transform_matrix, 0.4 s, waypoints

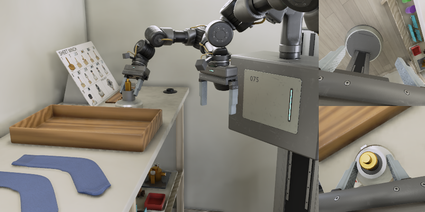R 274 -629 93, 56 23 -79, 39 -92 0, 62. L 313 -43 169, 0 0 -100, 0 -100 0, 110. Base. Camera 1045 721 468, -54 -79 -27, -82 57 -2
right matrix: 0.731 0.390 0.560 0.274 0.312 -0.921 0.234 -0.629 0.607 0.003 -0.795 0.093; gripper: 0.062
left matrix: 1.000 0.001 0.000 0.313 0.001 -1.000 0.000 -0.043 0.000 0.000 -1.000 0.169; gripper: 0.110
base: 0.000 0.000 0.000

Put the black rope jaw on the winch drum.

right matrix: 0.744 0.374 0.553 0.238 0.299 -0.927 0.225 -0.645 0.597 -0.002 -0.802 0.126; gripper: 0.074
left matrix: 1.000 0.001 0.000 0.314 0.001 -1.000 0.001 -0.043 0.000 -0.001 -1.000 0.169
